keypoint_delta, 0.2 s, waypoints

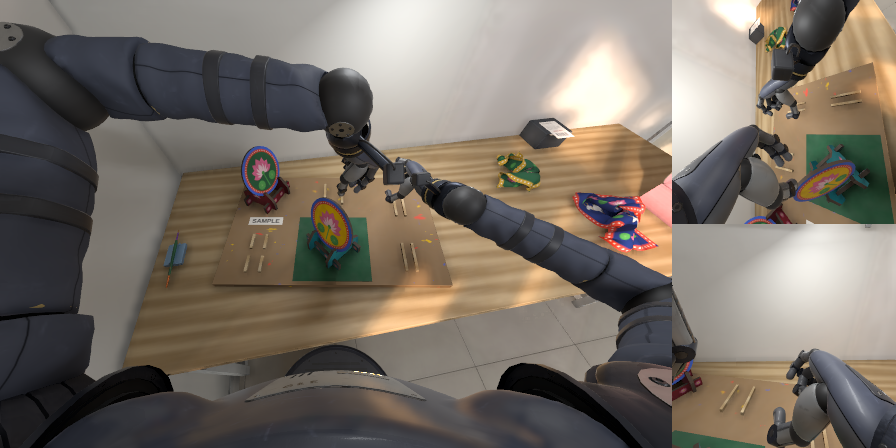R 136 434 438, -59 74 34, 18 -29 94, 27, tips 16 18 107, 17 76 108, 6 44 74, -10 40 66, -22 39 60. L 28 351 342, -34 94 5, -74 -23 -64, 25, tips 15 -27 124, 24 -67 126, 6 -66 125, -10 -41 66, -21 -39 59. Camera 616, 0 82 58, 100 0 0

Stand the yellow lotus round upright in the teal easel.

R521496505490491497488496490m499500501r500500500l500500500 L519473490488494512499497512t500500500i500500500m500500500r500500500l500500500
